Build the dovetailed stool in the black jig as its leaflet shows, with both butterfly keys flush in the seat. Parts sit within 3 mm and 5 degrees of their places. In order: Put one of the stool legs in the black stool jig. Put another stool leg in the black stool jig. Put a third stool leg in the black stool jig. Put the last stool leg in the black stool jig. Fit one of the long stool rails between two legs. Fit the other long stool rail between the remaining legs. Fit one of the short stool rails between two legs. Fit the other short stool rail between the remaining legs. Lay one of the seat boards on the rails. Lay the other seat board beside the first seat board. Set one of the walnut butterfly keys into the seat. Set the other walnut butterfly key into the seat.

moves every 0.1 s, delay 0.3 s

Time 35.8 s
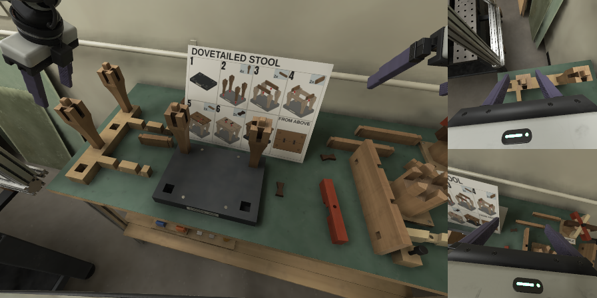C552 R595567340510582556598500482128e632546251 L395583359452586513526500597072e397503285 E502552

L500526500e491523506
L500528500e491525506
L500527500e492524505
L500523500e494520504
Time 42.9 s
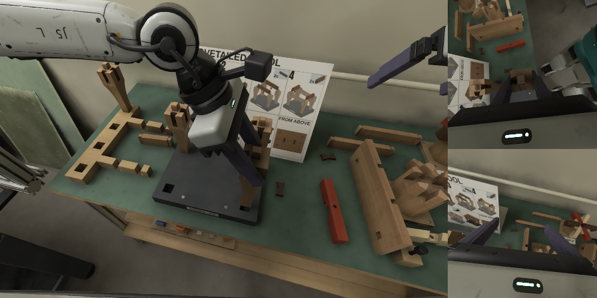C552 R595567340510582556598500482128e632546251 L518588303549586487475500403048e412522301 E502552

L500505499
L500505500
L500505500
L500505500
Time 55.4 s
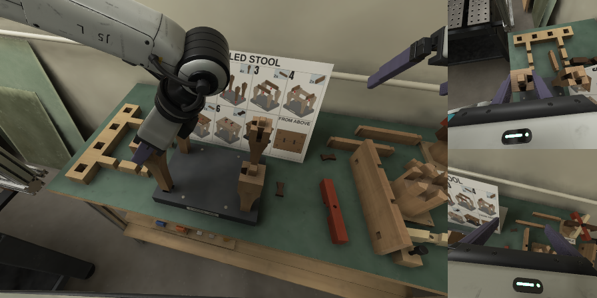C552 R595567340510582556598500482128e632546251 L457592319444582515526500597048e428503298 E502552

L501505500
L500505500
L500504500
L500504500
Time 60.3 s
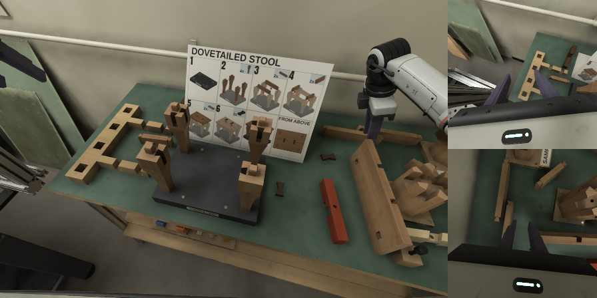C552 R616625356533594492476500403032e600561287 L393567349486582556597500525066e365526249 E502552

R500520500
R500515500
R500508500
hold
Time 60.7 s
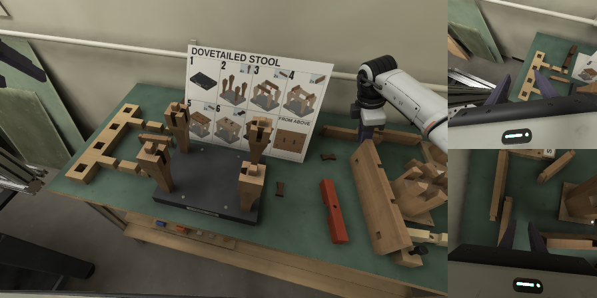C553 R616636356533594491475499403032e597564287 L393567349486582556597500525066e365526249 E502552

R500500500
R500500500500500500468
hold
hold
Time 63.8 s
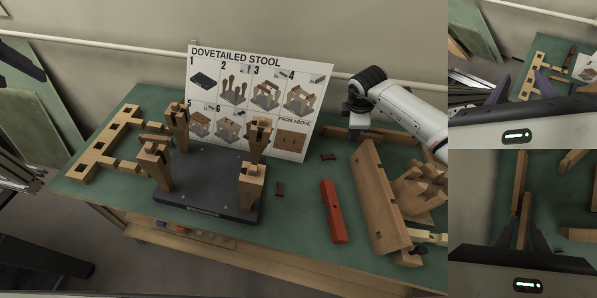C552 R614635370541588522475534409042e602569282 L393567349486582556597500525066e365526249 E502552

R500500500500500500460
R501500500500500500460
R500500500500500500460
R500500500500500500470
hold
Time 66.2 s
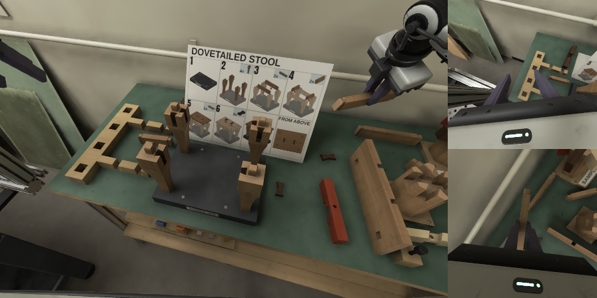C552 R602593366525590535529528409017e615554276 L393567349486582556597500525066e364526249 E502552

R464465492497470498500
R461468492498470497500
R458472492498469497500
R456475491498469497500
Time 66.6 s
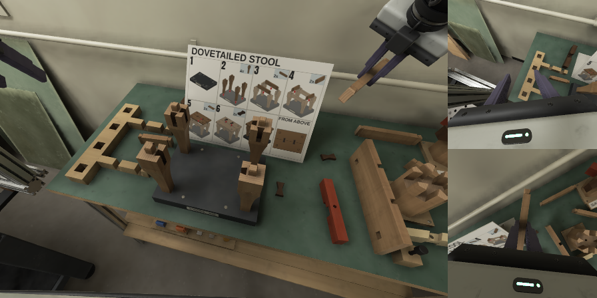C552 R588575363509592539568523431017e616547277 L393567349486582556597500525066e364526249 E502552

R454478491499469497500e488484512
R452481491499469497500e487483511 Le500500500
R452484491499470497500e483486513
R451487490500470497500e482489513
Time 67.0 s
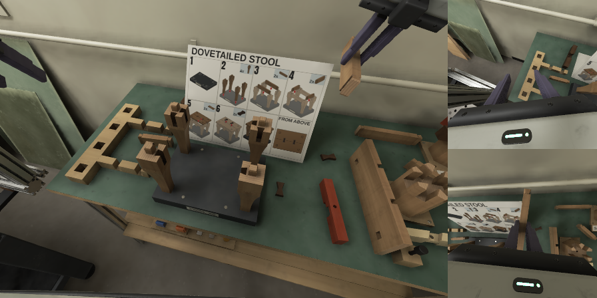C552 R570563359495593537593517468017e611542282 L393567349486582556597500525066e364526249 E502552

R450489490500469498500e484485510
R450491490501469498500
R451493491501470497500
R450494491502470497500
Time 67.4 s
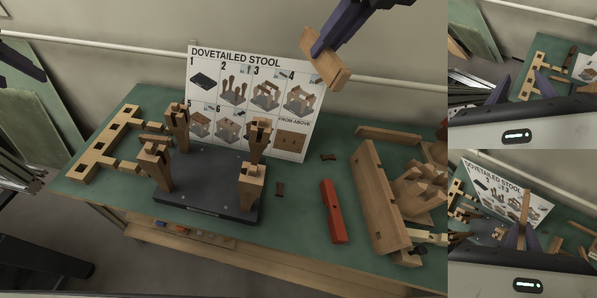C553 R549558355484593532598512514017e604536287 L393568349486582556597500525066e365526249 E502552

R450497490502469498500
R451501489502469498500
R452507490503470498500
R452514491503470498500
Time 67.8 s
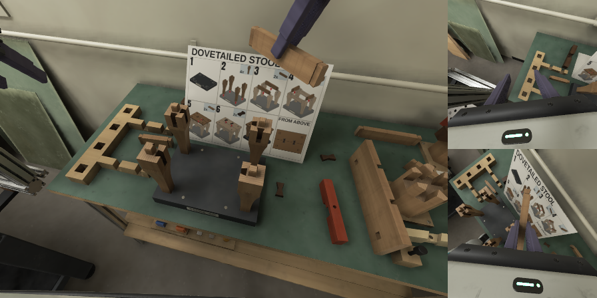C553 R529555352476594525585508552017e594531293 L393568349486582556597500525066e364526249 E502552

R456527491503471499500
R462539492503474500500
R474543495502482500500
R486540497501490500500
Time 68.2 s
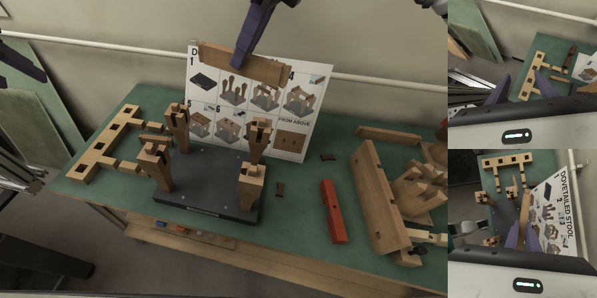C552 R506559347470594514548502588017e581531299 L393568349486582556597500525066e365526249 E502552

R494531498501496500500
R499521499500499500500
R500509500
R501502500500500500500
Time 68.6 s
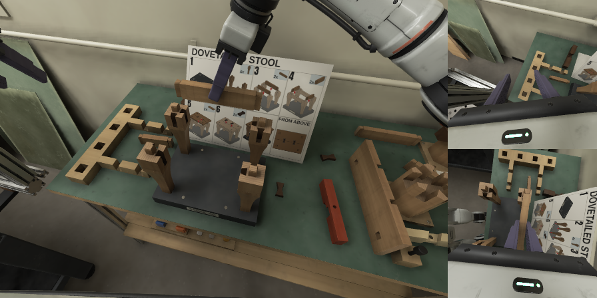C553 R496577345467594509526500597017e576540300 L393568349486582556597500525066e365526249 E502552

R500500500
hold
hold
hold
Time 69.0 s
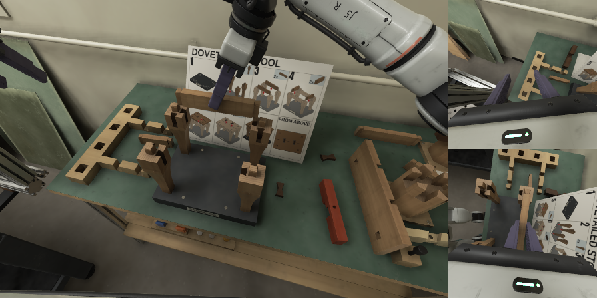C553 R495581345467594509525500597017e576543300 L393568349486582556597500525066e364526249 E502552

hold
R500500500
R500503500
R500505500
R500505500
R500504500
R500504500
R500504500
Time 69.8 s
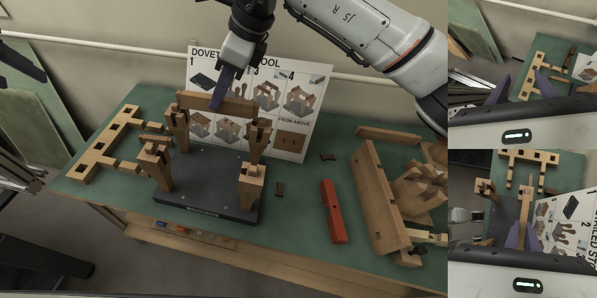C552 R495582345467594509525500597017e576544300 L393568349486582556597500525066e364526249 E502552

R500504500
R500504500
R500504499
R500504499
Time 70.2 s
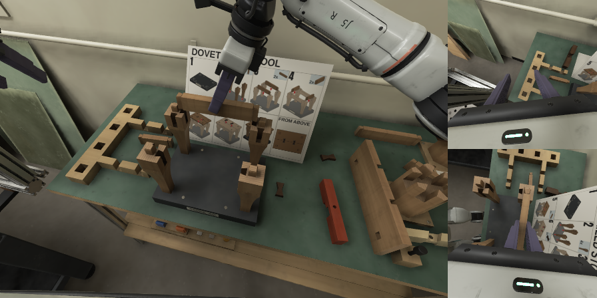C552 R495584345467594509525500597017e576545300 L393568349486582556597500525066e364526249 E502552

R500505500
R500506500
R501506500
R500505500501500500500
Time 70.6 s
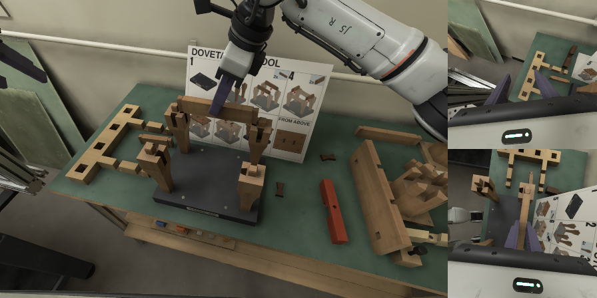C552 R495586345467594509525500597017e577546300 L393568349486582556597500525066e364526249 E502552

R500505500
R500505500
R500505500
R500505500
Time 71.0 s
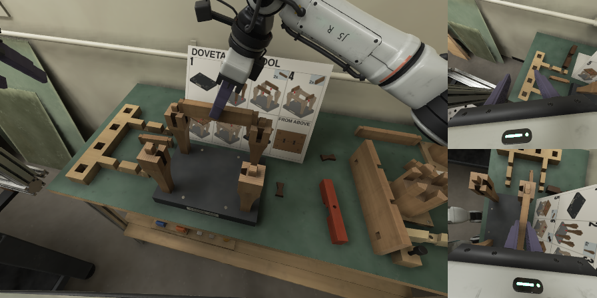C553 R495589345467594509525499597017e577547299 L393568349486582556597500525066e364526249 E502552

R500505500
R500505500
R500506500
R500506500
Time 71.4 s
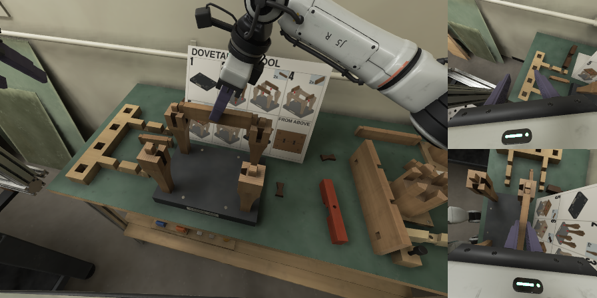C552 R495591345467594509525499597017e578549299 L393568349486582556597500525066e364526249 E502552

R500505500
R500504500
R500505500
R500505500
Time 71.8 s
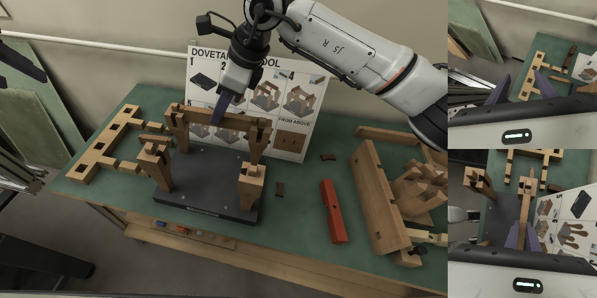C552 R495594345467594509525499597017e578550299 L393568349486582556597500525066e364526249 E502552

R500505500
R500504500500500500518
R500503500
hold
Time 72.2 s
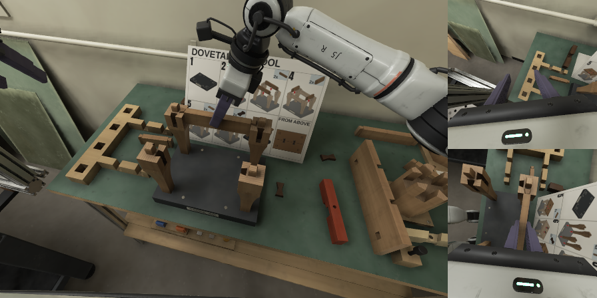C552 R495596345467594509525499597017e578551299 L393568349486582556597500525066e364526249 E502552

hold
hold
hold
hold
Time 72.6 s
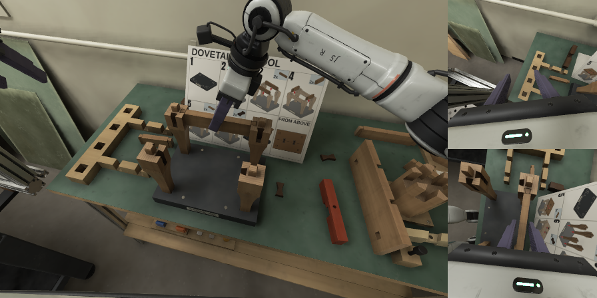C552 R495597345467594509525499597035e578552299 L393568349486582556597500525066e364526249 E502552

hold
R500488500
R502474500
R510462502500503500500
R522459505499507500507
R539472508497514501500
R552490510496522501500
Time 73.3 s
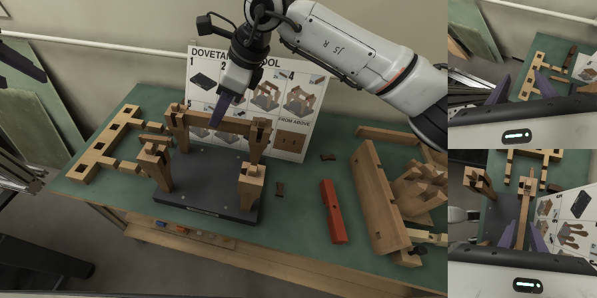C553 R495594345467594509525499597035e578549299 L393568349486582556597500525066e364526249 E502552

R555502510496527502500
R552505509496529503500
R549505510496530503500
R548504510496530503500
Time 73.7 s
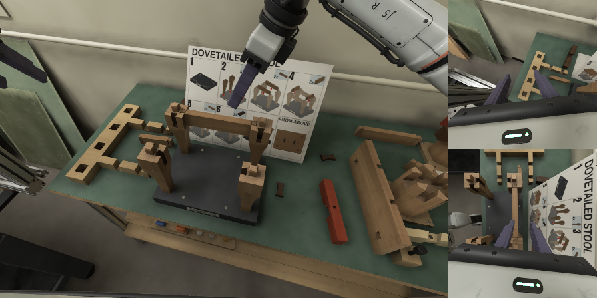C552 R511580348469594513545502589042e588544296 L393568349486582556597500525066e365526249 E502552

R548505509497530503500
R549505510497530503500
R549505510498530504500
R549504510498530504500
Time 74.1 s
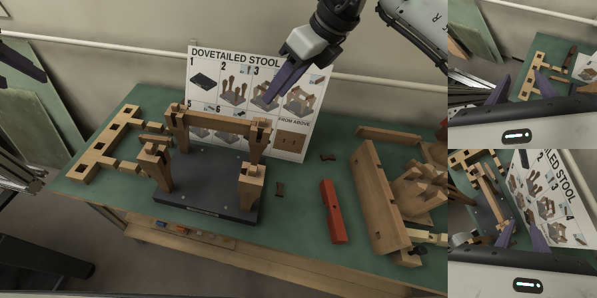C552 R533582352472593521579510560042e602546289 L393568349486582556597500525066e364526249 E502552

R549504509499530504500
R549505509500530505500
R549505510500530505500
R550504510501530504500
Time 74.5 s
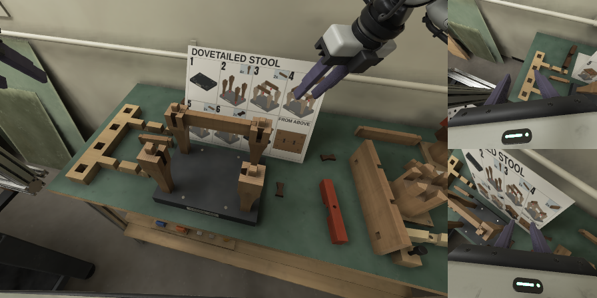C552 R555584356478593530597517519042e613547280 L393568349486582556597500525066e364526249 E502552

R550504510501530504500
R550504509502531504500
R550505509502531503500
R550506509503530503500
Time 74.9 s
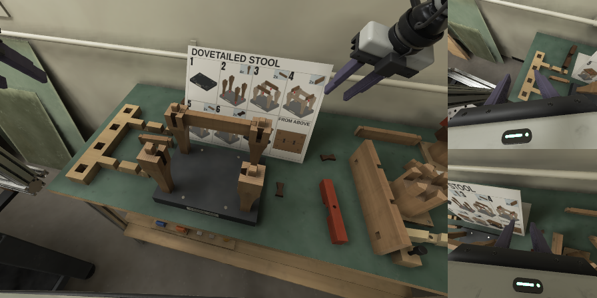C552 R576586360487591538594524475042e620548272 L393568349486582556597500525066e364526249 E502552

R550506509504530503500
R550508508504530503500
R550511508504530502500
R549514508504530501500
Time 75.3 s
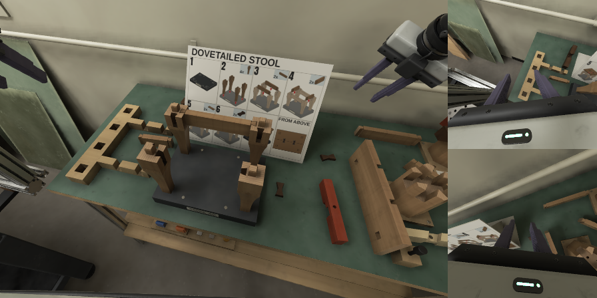C552 R598588364501590544571531437042e624549266 L393568349486582556597500525066e364526249 E502552

R548518507505530501500
R546522506505530501500
R543528506505530500500
R539535505505530499500
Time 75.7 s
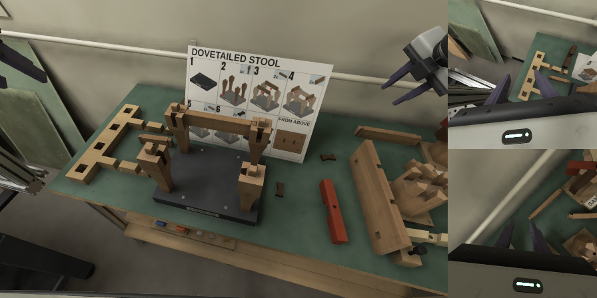C552 R620593367518587545535538414042e624550265 L393568349486582556597500525066e364526249 E502552

R532544504504525499500
R524550502503519499500
R514544501502511499500
R505532501501504499500
